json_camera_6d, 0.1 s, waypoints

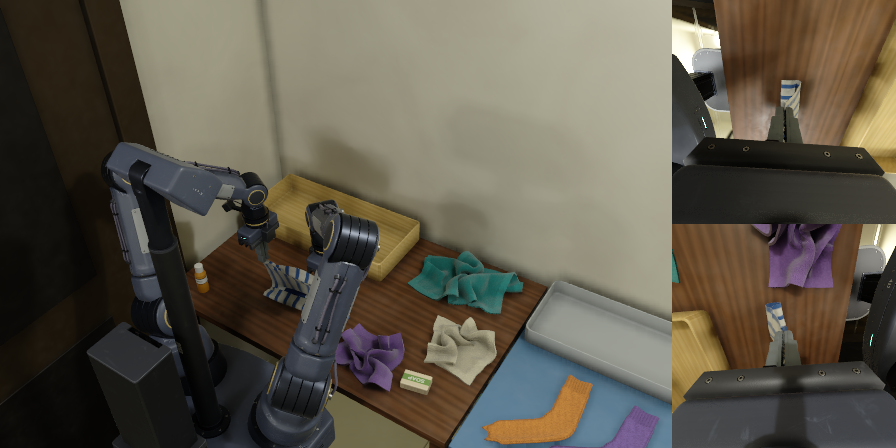R -15 152 1767, 7 77 64, -57 56 -61, 2. L -195 86 1859, 6 77 63, 57 -55 61, 2. Base. Camera 1376, -5 -78 -63
{"right": {"position": [-0.015, 0.152, 1.767], "rotation": [0.819, 0.322, -0.474, -0.570, 0.556, -0.605], "gripper": 0.002}, "left": {"position": [-0.195, 0.086, 1.859], "rotation": [-0.820, -0.321, 0.473, 0.568, -0.551, 0.611], "gripper": 0.002}, "base": [0.000, 0.000, 0.000]}

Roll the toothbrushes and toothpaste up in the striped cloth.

{"right": {"position": [-0.033, 0.179, 1.755], "rotation": [0.819, 0.326, -0.472, -0.571, 0.532, -0.625], "gripper": 0.000}, "left": {"position": [-0.215, 0.116, 1.845], "rotation": [-0.819, -0.322, 0.475, 0.572, -0.532, 0.625], "gripper": 0.000}, "base": [0.000, 0.000, 0.000]}
